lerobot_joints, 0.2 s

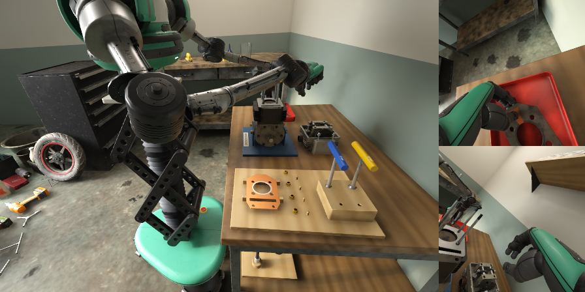R joints 39 44 -50 102 89 -27 -37, 520 -27 1035, 33 49 -81, 40 70 59, 13, tips 15 33 125, 23 61 126, 6 60 125, -10 40 66, -22 39 59. L joints 41 42 -42 50 45 -78 112, 497 463 795, 16 -37 -91, 34 -85 41, 2, tips 15 -43 124, 25 -63 128, 7 -57 127, -10 -43 56, -22 -42 51. Torso joints 363. Base. Camera 313 -736 1242, -11 85 -51, 99 9 -6
{"right_j1.pos": 39.1, "right_j2.pos": 44.1, "right_j3.pos": -49.8, "right_j4.pos": 101.8, "right_j5.pos": 89.0, "right_j6.pos": -26.5, "right_j7.pos": -37.4, "right_grip.pos": 13, "right_thumb_x.pos": 15.3, "right_thumb_y.pos": 32.7, "right_thumb_z.pos": 124.5, "right_index_x.pos": 23.4, "right_index_y.pos": 60.7, "right_index_z.pos": 125.5, "right_middle_x.pos": 6.1, "right_middle_y.pos": 60.5, "right_middle_z.pos": 125.4, "right_ring_x.pos": -9.9, "right_ring_y.pos": 40.3, "right_ring_z.pos": 66.0, "right_little_x.pos": -21.6, "right_little_y.pos": 39.1, "right_little_z.pos": 59.3, "left_j1.pos": 40.5, "left_j2.pos": 42.2, "left_j3.pos": -42.2, "left_j4.pos": 50.3, "left_j5.pos": 44.7, "left_j6.pos": -78.0, "left_j7.pos": 112.3, "left_grip.pos": 2, "left_thumb_x.pos": 14.7, "left_thumb_y.pos": -43.0, "left_thumb_z.pos": 123.5, "left_index_x.pos": 25.3, "left_index_y.pos": -62.5, "left_index_z.pos": 128.0, "left_middle_x.pos": 7.0, "left_middle_y.pos": -56.8, "left_middle_z.pos": 127.4, "left_ring_x.pos": -10.3, "left_ring_y.pos": -42.9, "left_ring_z.pos": 56.2, "left_little_x.pos": -21.9, "left_little_y.pos": -41.7, "left_little_z.pos": 50.8, "t1.pos": 362.8, "forward.pos": 0.0, "left.pos": 0.0, "turn_left.pos": 0.0}

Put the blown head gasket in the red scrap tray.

{"right_j1.pos": 39.3, "right_j2.pos": 43.9, "right_j3.pos": -49.9, "right_j4.pos": 101.5, "right_j5.pos": 89.0, "right_j6.pos": -26.7, "right_j7.pos": -37.3, "right_grip.pos": 14, "right_thumb_x.pos": 15.4, "right_thumb_y.pos": 32.5, "right_thumb_z.pos": 124.5, "right_index_x.pos": 23.6, "right_index_y.pos": 60.4, "right_index_z.pos": 125.5, "right_middle_x.pos": 6.5, "right_middle_y.pos": 60.8, "right_middle_z.pos": 125.4, "right_ring_x.pos": -10.7, "right_ring_y.pos": 40.4, "right_ring_z.pos": 66.1, "right_little_x.pos": -21.1, "right_little_y.pos": 38.9, "right_little_z.pos": 58.7, "left_j1.pos": 41.3, "left_j2.pos": 40.5, "left_j3.pos": -44.4, "left_j4.pos": 48.9, "left_j5.pos": 41.2, "left_j6.pos": -78.3, "left_j7.pos": 114.4, "left_grip.pos": 0, "left_thumb_x.pos": 21.7, "left_thumb_y.pos": -78.0, "left_thumb_z.pos": 103.5, "left_index_x.pos": 18.3, "left_index_y.pos": -31.5, "left_index_z.pos": 115.0, "left_middle_x.pos": 4.2, "left_middle_y.pos": -33.6, "left_middle_z.pos": 112.4, "left_ring_x.pos": -10.5, "left_ring_y.pos": -43.2, "left_ring_z.pos": 56.1, "left_little_x.pos": -21.5, "left_little_y.pos": -41.7, "left_little_z.pos": 50.7, "t1.pos": 362.5, "forward.pos": 0.0, "left.pos": 0.0, "turn_left.pos": 0.0}
